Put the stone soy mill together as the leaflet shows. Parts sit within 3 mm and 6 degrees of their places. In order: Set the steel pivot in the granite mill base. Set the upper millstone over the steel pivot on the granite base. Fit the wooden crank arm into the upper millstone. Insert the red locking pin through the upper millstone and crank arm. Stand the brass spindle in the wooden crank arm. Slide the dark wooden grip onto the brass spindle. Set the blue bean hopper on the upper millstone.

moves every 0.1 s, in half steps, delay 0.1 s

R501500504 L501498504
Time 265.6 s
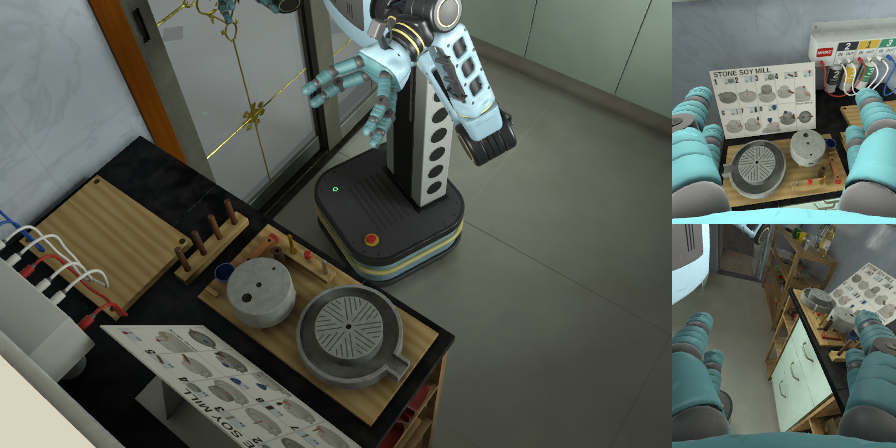C555 R432728560557520421427469439112t519434631i519566631m481566631r481434631e441774636 L485680426433531433430503571112t519566631i519434631m481434631r481566631e550734459

B501503502
B503510507
B506521515
B509531522
R505498490 B511541529
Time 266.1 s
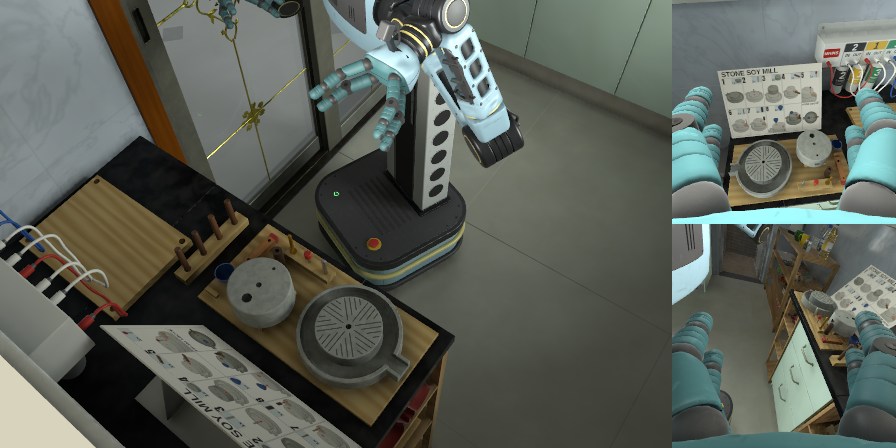C555 R434729550560520423429469437112t519434631i519566631m481566631r481434631e440774625 L492680419435531430427503569112t519566631i519434631m481434631r481566631e557734453

B513549535
B515556540
B516560543
B517563545
B517565546
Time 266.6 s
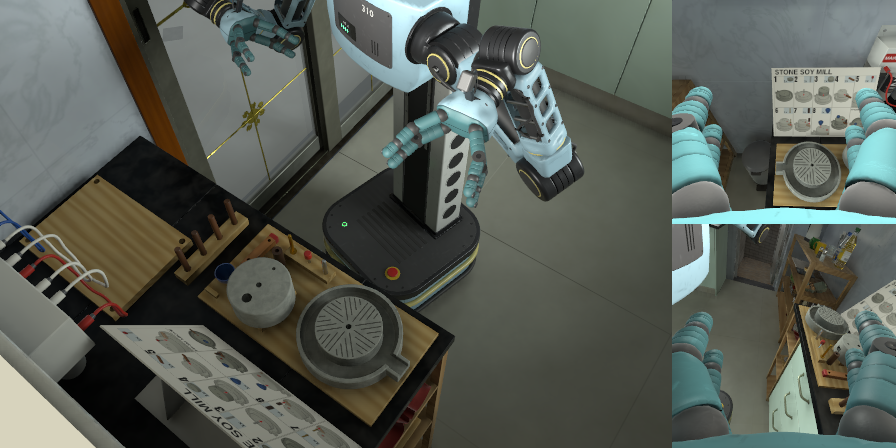C555 R446728514570520431438469428112t519434631i519566631m481566631r481434631e441774595 L520680392445531423419503559112t519566631i519434631m481434631r481566631e576734437

B517565546
B516563545
B515559542
B514553538
B513546533
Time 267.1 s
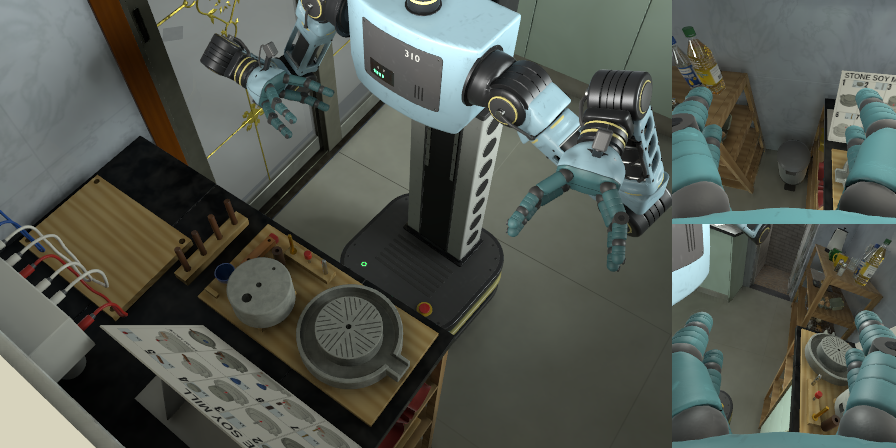C555 R469728469581520445452469418112t519434631i519566631m481566631r481434631e451774544 L564681361459531414410503544112t519566631i519434631m481434631r481566631e614734415

B511538527
B508528520
B505517513
B502507506
hold
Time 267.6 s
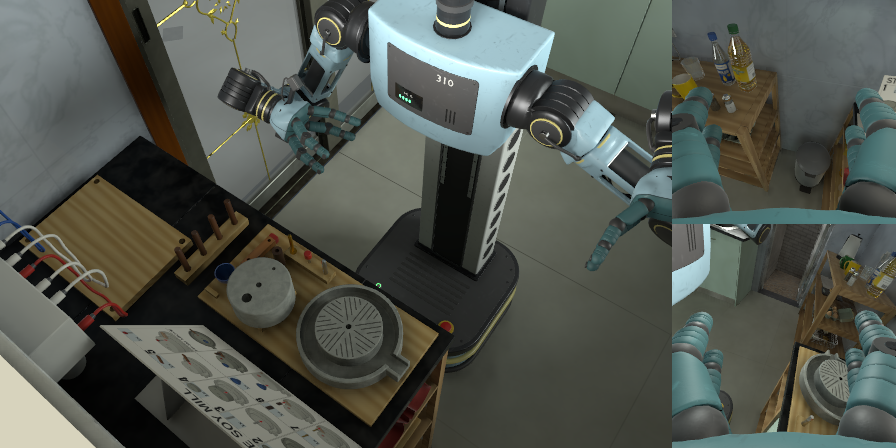C555 R480728453584520450457469415112t519434631i519566631m481566631r481434631e457774527 L582681352465531412407503538112t519566631i519434631m481434631r481566631e628734409

hold
hold
hold
hold
hold
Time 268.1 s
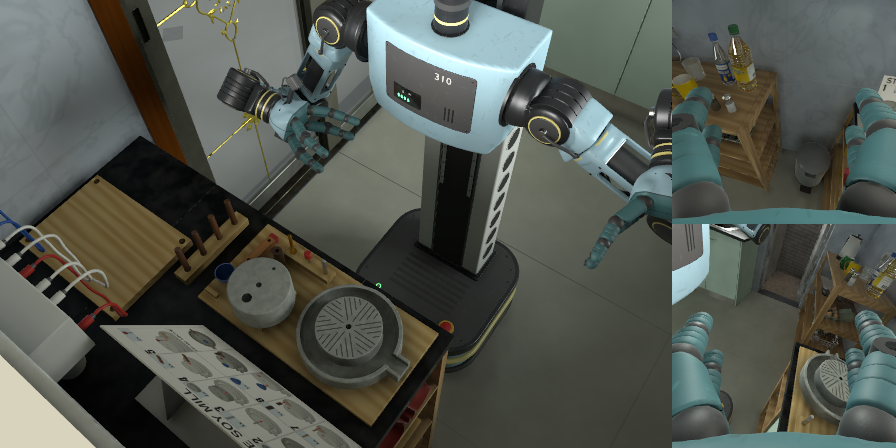C555 R479728454584520450457469415112t519434631i519566631m481566631r481434631e457774527 L581680353465531412407503538112t519566631i519434631m481434631r481566631e628734409

hold
hold
hold
hold
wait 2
Le488504489
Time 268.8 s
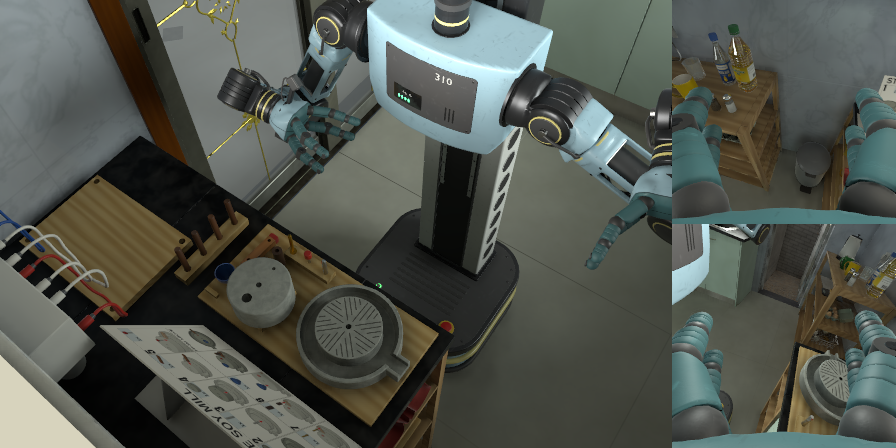C555 R479728454584520450457469415112t519434631i519566631m481566631r481434631e457774527 L581680353465531412407503538112t519566631i519434631m481434631r481566631e628734409

Le483508484
R498500501504502499500t500509500i500491500m500491500r500509500 L494502502500502500500t500490500i500510500m500510500r500490500
R493504496514504498500t500512500i500488500m500488500r500512500 L480512498502504499500t500488500i500512500m500512500r500488500e484510488
R486510489531508493500t500511500i500489500m500489500r500511500 L462526491504508499500t500489500i500512500m500512500r500488500e488514495
R476518482551516489500t500511499i500490499m500490499r500510499 L436544482506514498500t500489500i500511500m500511500r500489500
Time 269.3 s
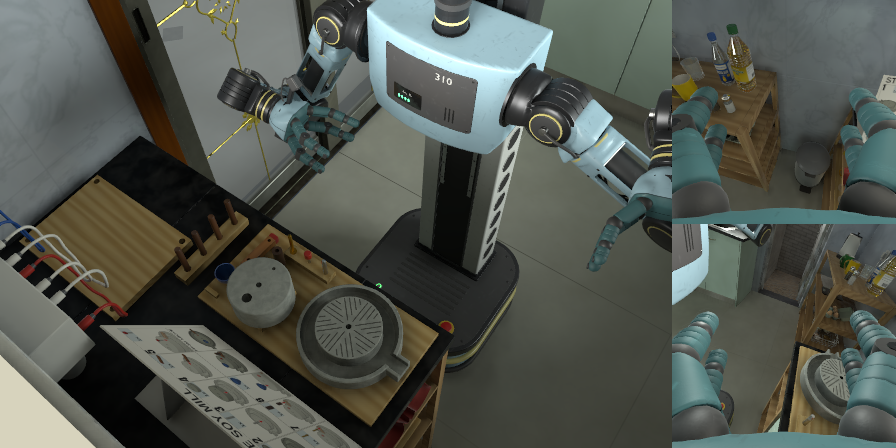C555 R479729453584522450456473415097t519444631i519557632m481557632r481443632e455773527 L579681352464532412408503539097t519556631i519443631m481443631r481557631e625736406

R467524474569522486500t500511500i500489500m500489500r500511500 L415560474510520497500t500489500i500511500m500511500r500489500
R462530470583524483500t500511500i500489500m500489500r500511500 L399572470512524498500t500489500i500511500m500511500r500489500
R457532467588526482500t500512500i500488500m500488500r500512500 L391576472512526498500t500489500i500511500m500511500r500489500
R454536466592528480500t500512500i500489500m500489500r500511500 L386580476512526498500t500489500i500511500m500511500r500489500
R454538466591532483500t500512500i500489500m500489500r500511500 L385580485512528498500t500489500i500511500m500511500r500489500
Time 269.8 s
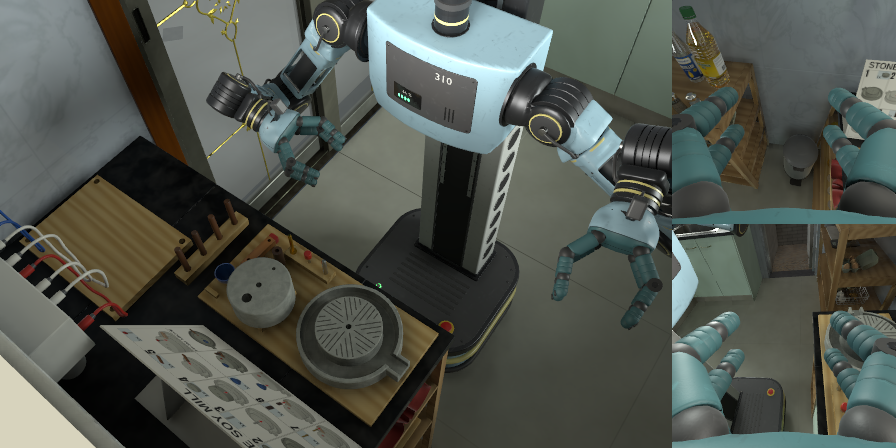C555 R472735447580537453443522421066t519460631i519542631m481542631r481458631e443765526 L561694347453538420414501551066t519540631i519458631m481458631r481542631e624738407

R455540468589540484500t500512500i500489500m500489500r500512500e452460481 L383580494510528497500t500488500i500511500m500511500r500489500
R455540470584548487500t500512500i500488500m500488500r500512500e460466485 L384580502508530498500t500488500i500512500m500512500r500488500
R455540474581556490500t500512500i500488500m500488500r500512500e466468491 L382578511508530498500t500494500i500511500m500511500r500489500
R453540477578560495500t500511500i500487500m500487500r500513500 L382576519508530498500t500495500i500506500m500506500r500494500
R454540478576564496500t500506500i500488500m500488500r500511500 L383574527506530498500t500497499i500503499m500503499r500497499
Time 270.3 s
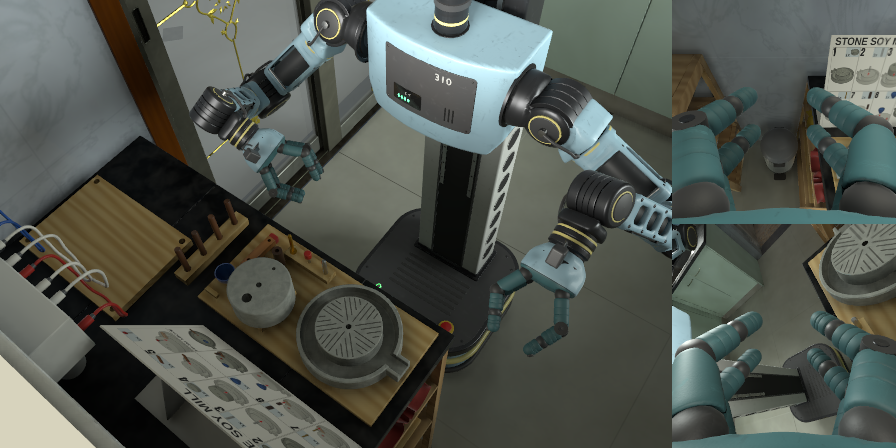C555 R462743441572556459431565468031t519479631i519526632m481526632r481474632e434758523 L537711346440544433425499567035t519525632i519474632m481474632r481526632e624734405

R454540478577564498500t500504500i500494500m500494500r500506500 L383574535506530498500t500492498i500509497m500509497r500491497
R454540480577564498500t500503499i500497499m500497499r500503499 L387574542506532498500t500499500i500502500m500502500r500498500e487456471
R453540483572568497500t500501500i500498500m500498500r500502500e464454486 L392574549506532498500e465490469
R454538487564574497500e471460500 L394574557505532496500t500503501i500498501m500498501r500502501
R455538491554582500500 L395572567503532497500
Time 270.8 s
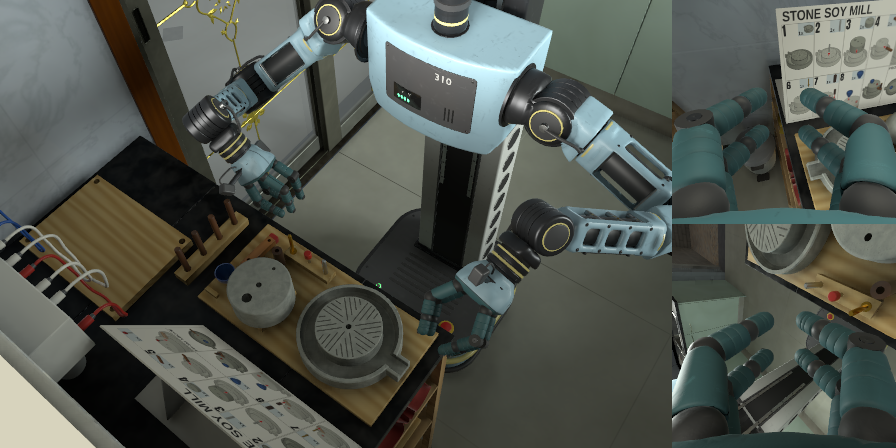C555 R453751436558573465433568529017t519485631i519517631m481517631r481483631e429752520 L516725352430548447439498579027t519521631i519478631m481478631r481522631e622728401

R456534492547586503500i500499500m500499500r500501500 L397570575503534497500t500501500
R458534494543590506500 L400568583501534498500
R459532496543590506500 L405566587501534498500
R463530495543590506500 L411566592501532496500
R463530495543590506500 L416566596501532496500
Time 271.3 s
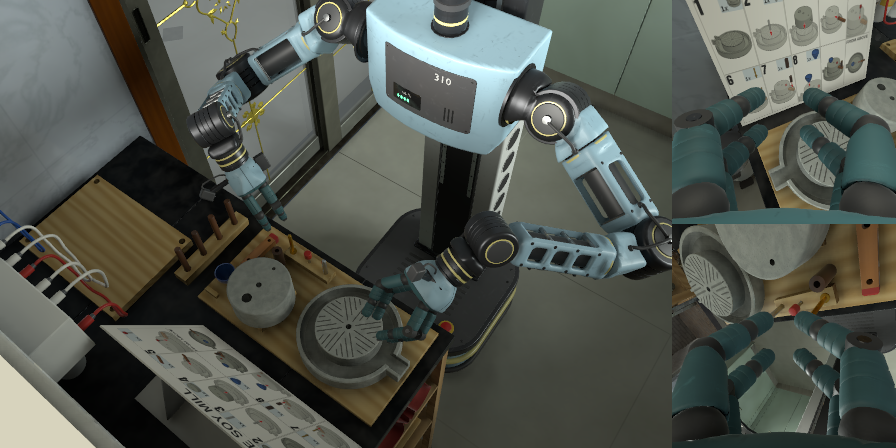C555 R443760434534588466472544585016t519484631i519516631m481516631r481484631e425746521 L493741368421551466459497591030t519523631i519477631m481477631r481523631e606742396

R467530495539592505500e493486477 L422568603501534496500
R468528497527594506500e493486490 L430568607501534496500
R472526498515596508500 L437568611499536496500
R475526499507598510500 L446568612499536496500
R476528497503598511500 L452568617499536496500
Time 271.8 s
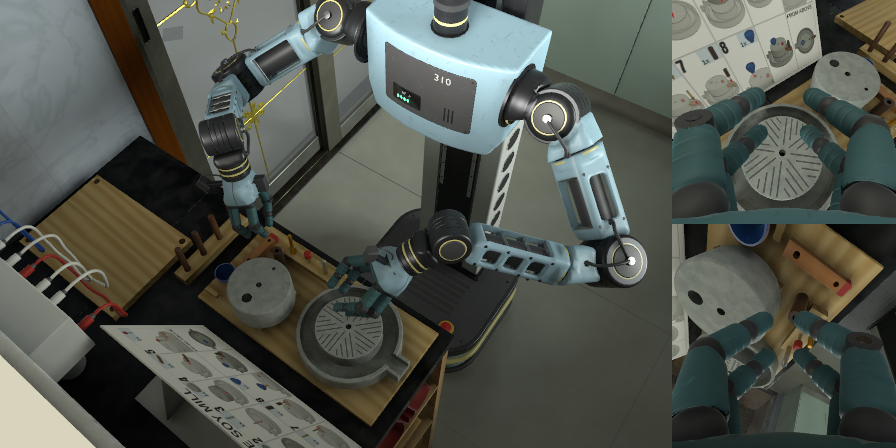C555 R436766433512595472525525594016t519484631i519516631m481516631r481484631e424744519 L479753387417553483479498598030t519523631i519477631m481477631r481523631e597750397

R477528494503600511500 L456568618499534496500
R481528493503598511500 L461566618498534494500
R484526490503594511500e501498468 L463564613498534494500
R487522491501584510500e495484468 L469556604499530496500
R489518493500566508500e491478471 L477544582499524498500
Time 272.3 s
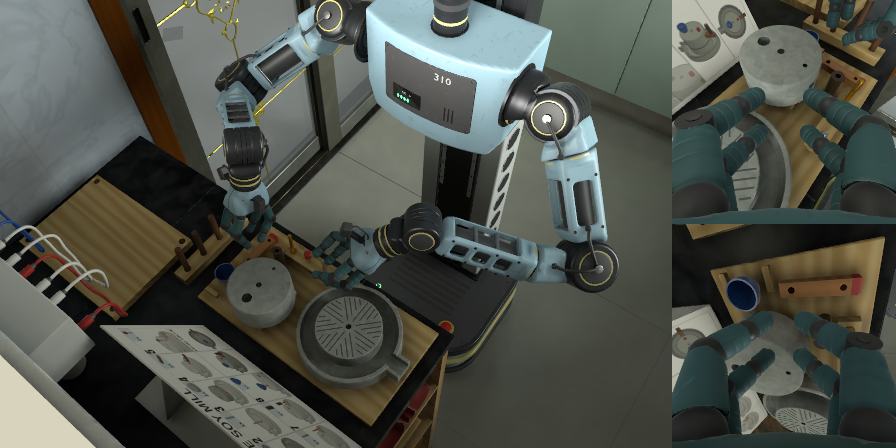C555 R430772432484596477580526553016t519484631i519516631m481516631r481484631e425746514 L469769413417556504505500600030t519523631i519477631m481477631r481523631e587759401

R493512496500546506500e494484479 L484530557499516498500
Re496490487 L493516531
hold
hold
hold
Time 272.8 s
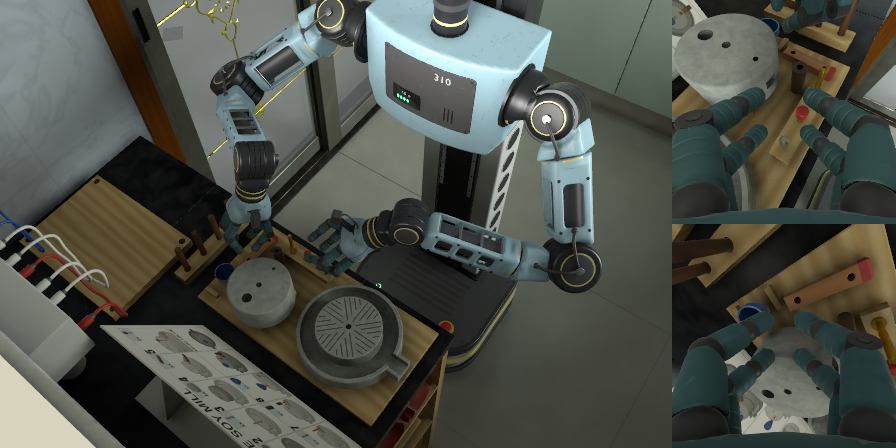C555 R429774431475595482590529531016t519484631i519516631m481516631r481484631e424744512 L467774422419557511514501599030t519523631i519477631m481477631r481523631e584761403

hold
hold
hold
R502498501 L502498501
R503498503
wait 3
L502512501500502500500
L504526499
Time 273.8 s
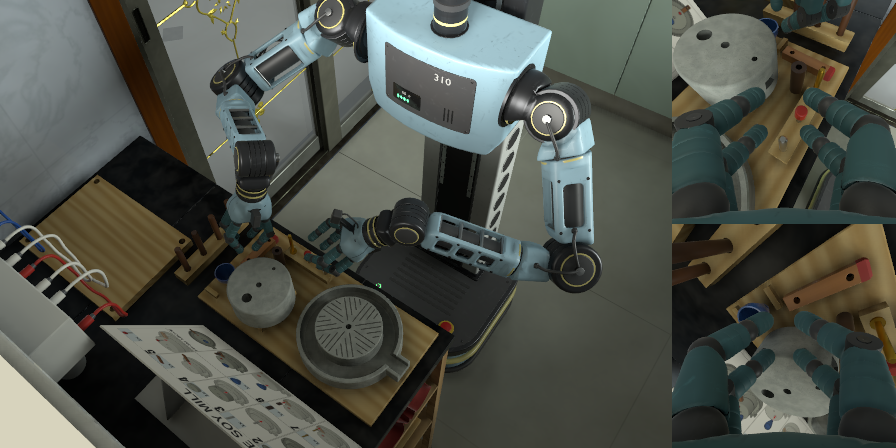C555 R429774431475595482590529531016t519484631i519516631m481516631r481484631e424744512 L467774423419557511514500599030t519523631i519477631m481477631r481523631e584761403

L504536499
L504536499
L502526501
hold
hold
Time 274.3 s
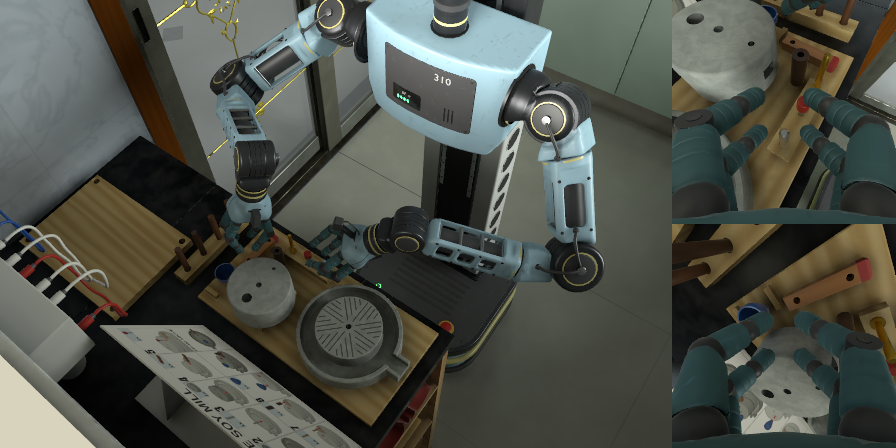C555 R429774431475595482590529531016t519484631i519516631m481516631r481484631e424744512 L467780422419557512515500599030t519523631i519477631m481477631r481523631e586761404

hold
hold
Lm500508500r500492500
Lm500516495r500484495
Lm500516495r500484495
Lm500516494r500484494
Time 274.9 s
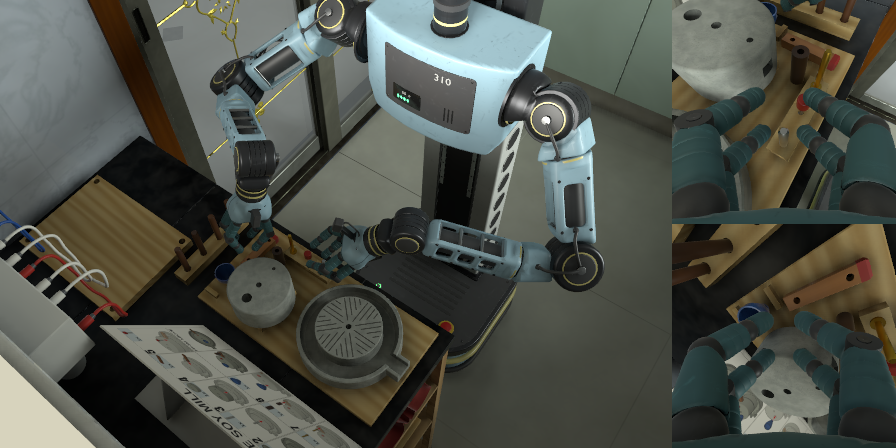C555 R429774431475595482590529531016t519484631i519516631m481516631r481484631e424744512 L467780422419557512515500599030t519523631i519477631m481486629r481514629e586762404

Lm500515493r500485493
Lm500515493r500485493
hold
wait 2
L502480499
L501460498
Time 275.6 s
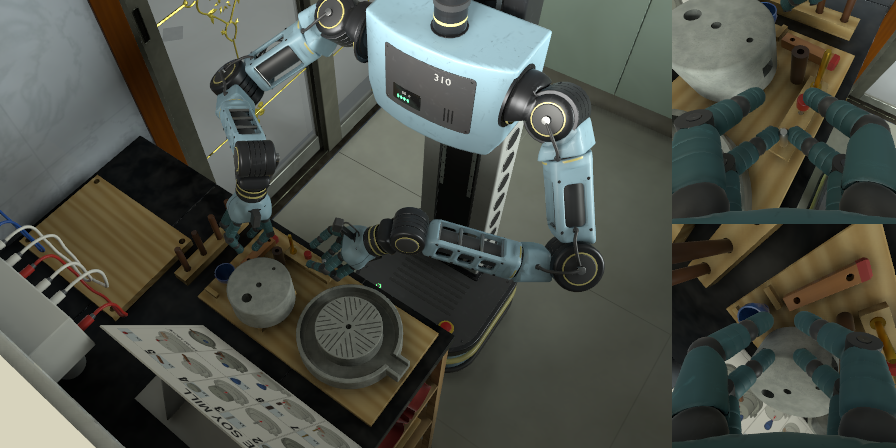C555 R429774431475595482590529531016t519484631i519516631m481516631r481484631e424744512 L467780422419557512515500599030t519523631i519477631m481490628r481510628e586761404

L506428486
L514410469
L524416434502500499500
L536436404
L543456380e550448470
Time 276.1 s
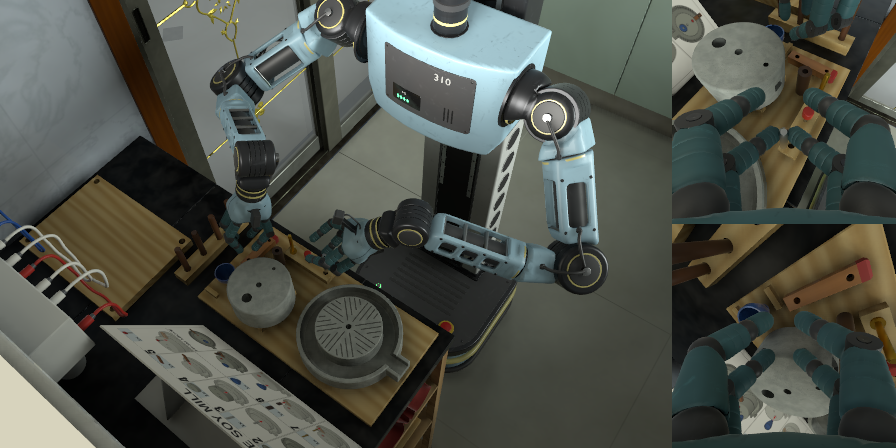C555 R429774432475595482590529531016t519484631i519516631m481516631r481484631e424744512 L469766416419558512514500599030t519523631i519477631m481490628r481510628e587754398

L547466371
L545472373
L542478383
L532496411
L521514444
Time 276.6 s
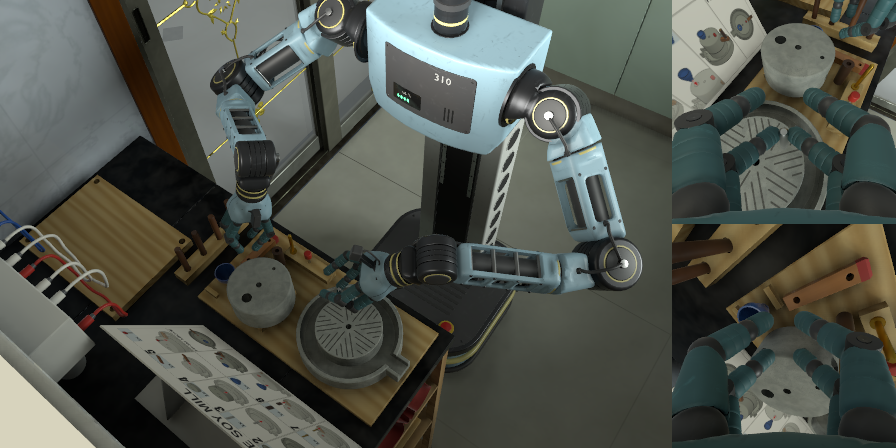C555 R429774431475595482590529531016t519484631i519516631m481516631r481484631e424743512 L477761393419558513515499599030t519523631i519477631m481490628r481510628e595747394

L511518474498498501500
L505512490
hold
hold
hold
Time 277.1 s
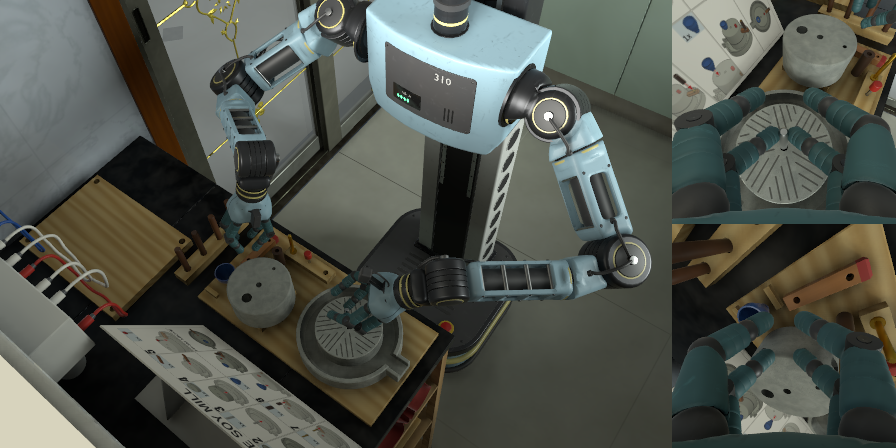C555 R429774431475595482590529531016t519484631i519516631m481516631r481484631e424743512 L479763385419557511514500599030t519523631i519477631m481490628r481510628e598746394

hold
hold
L501498504
hold
L499500504
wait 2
L501498502
hold
L502498501
L502506501
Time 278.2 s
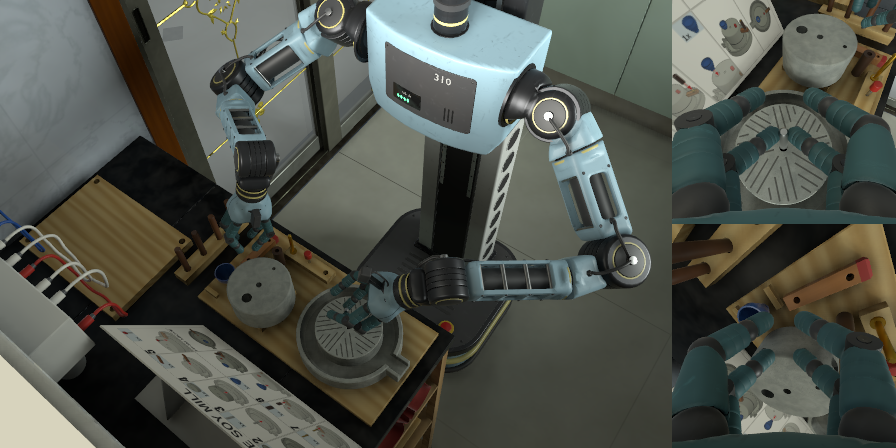C555 R429774431475595482590529531016t519484631i519516631m481516631r481484631e424743512 L479763386419557511514500599030t519523631i519477631m481490628r481510628e598746394

L502512501
L502518501
L501522502
L501526504
L501530504
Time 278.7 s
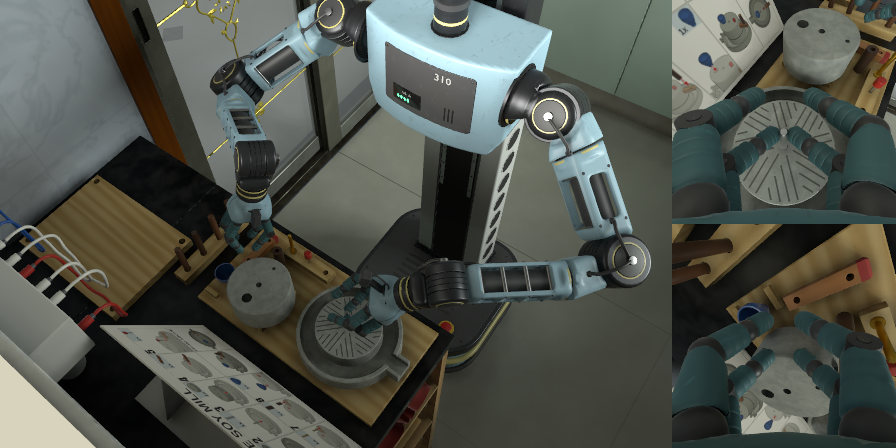C555 R429774431475595482590529531016t519484631i519516631m481516631r481484631e424743512 L479767385419557511514500599030t519523631i519477631m481490628r481510628e598747395

L501530502
L501526502
hold
L502508501
hold
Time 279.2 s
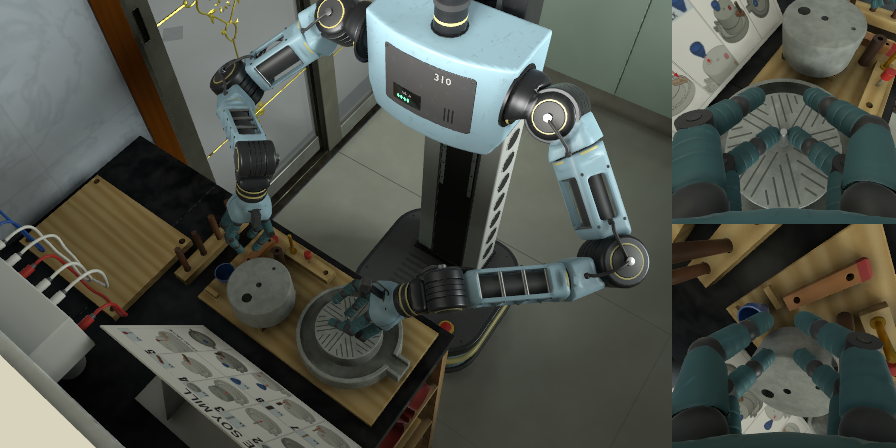C555 R429774431475595482590529531016t519484631i519516631m481516631r481484631e424743512 L479771386419557511514500599030t519523631i519477631m481490628r481510628e598748396

hold
hold
L501500502m500511495r500489495
Lm500504499r500496499
Lt500501500i500499500m500499500r500501500
L501498502m500498500r500502500
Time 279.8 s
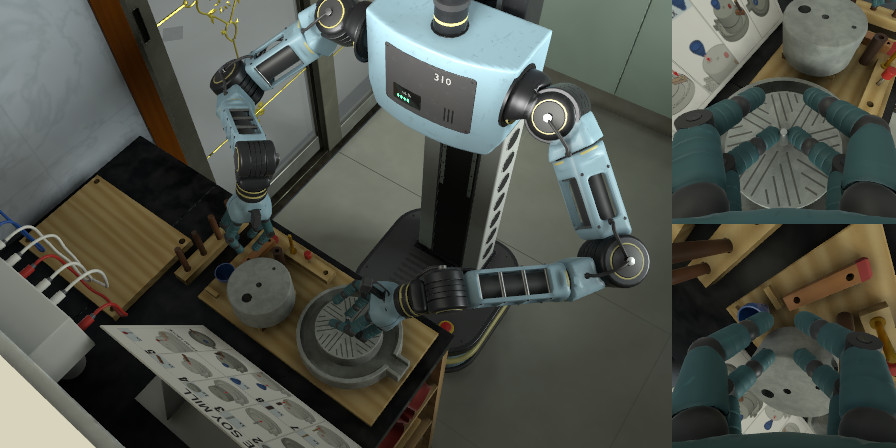C555 R429774431475595482590529531016t519484631i519516631m481516631r481484631e424743512 L479772385419557511514500599030t519523631i519477631m481489628r481511628e598748396

hold
L501492502
L501472502
L501454502
L501458502
L501474502t500499500i500501500m500493501r500507501
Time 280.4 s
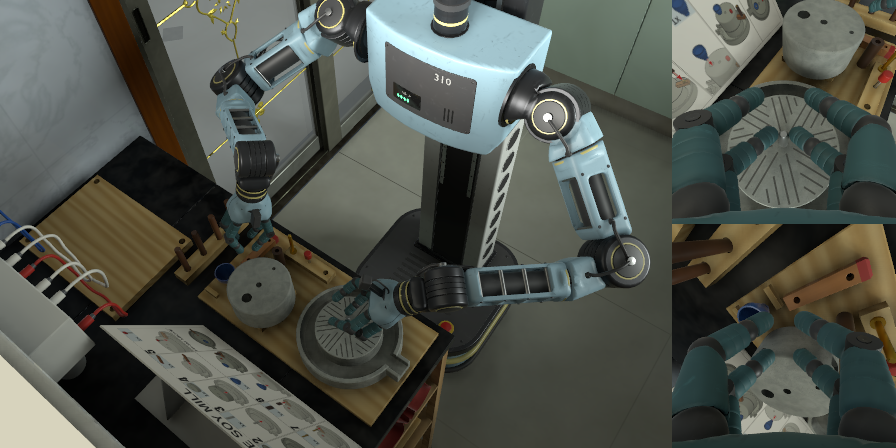C555 R429774431475595482590529531016t519484631i519516631m481516631r481484631e424743512 L479767385419557511514500599031t519524631i519476631m481487629r481513629e598747395

Lm500492502r500508502
Lm500492502r500508502
Lm500494502r500506502
hold
R500498500 L499490502t500495500i500505500m500504501r500496501
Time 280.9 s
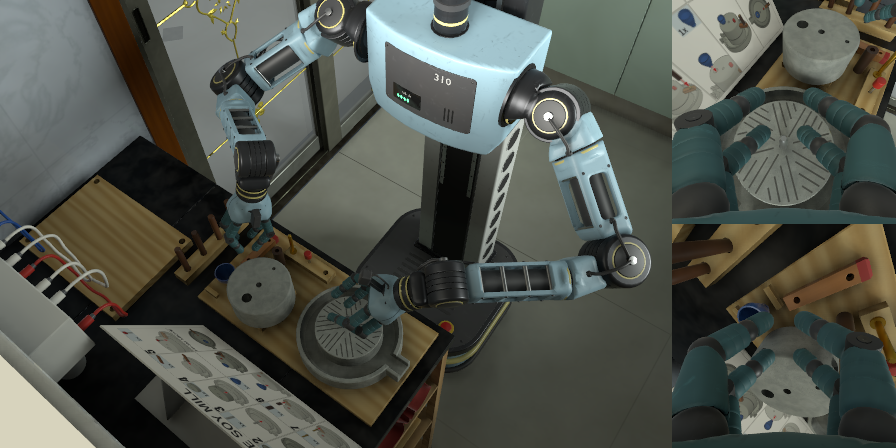C555 R429774431475595482590529531016t519484631i519516631m481516631r481484631e424743512 L479765385419557511514500599030t519523631i519477631m481479631r481521630e598746395

R499498498500502500500 L496478501502500499500
L487472500513492496500t500494500i500505500
L476478497532478488500t500497499i500505499m500505499r500495499
L463492495551464481500t500490497i500514495m500515495r500485495
L454504493563454473500t500499500i500502500m500501500r500499500
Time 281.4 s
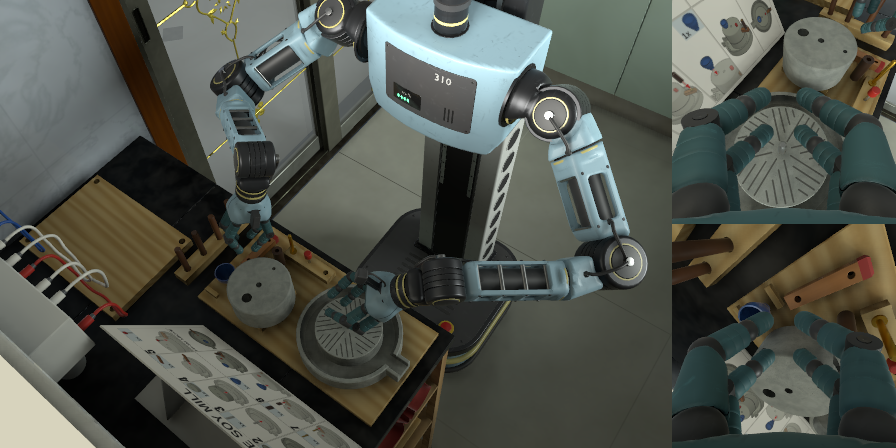C555 R429774431475595482591529531016t519484631i519516631m481516631r481484631e424743512 L478762385420558512510493599018t519517631i519482631m481483631r481517631e595746394

L448512493568448469500
L444516494567444467500i500495502
L444520494566442463500r500504501
L444520496564440462500
L445520498559438459500
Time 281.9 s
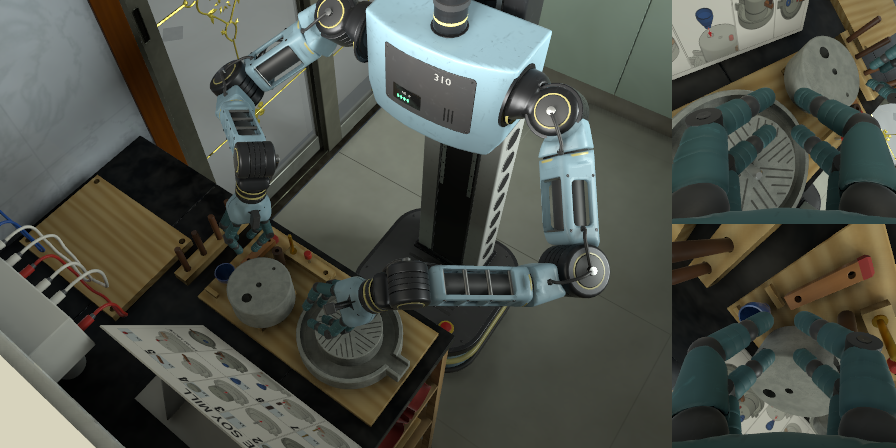C555 R429774431475595482591529530016t519484631i519516631m481516631r481484631e424743512 L466765383430570515466450580015t519516631i519485631m481485631r481515631e575747391

L446520500552434459500
L446520502546430457500
L449520503541426456500
L449518505535422458500
L451516504528418460500
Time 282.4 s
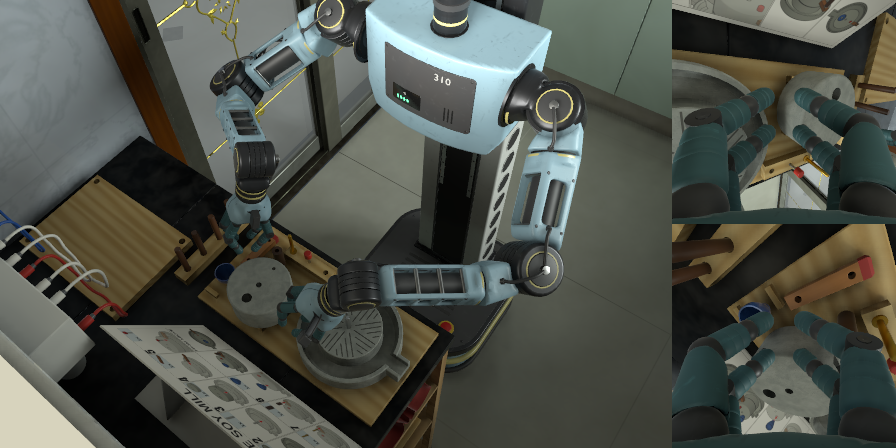C555 R429774431475595482591529530016t519484631i519516631m481516631r481484631e424743512 L455770383447584513423446533015t519516631i519484631m481485631r481516631e555742393

L454514508520418463500e405470531
L457512509515420466500
L465508508510430472500
L473506508506446477500
L485504505502464487500
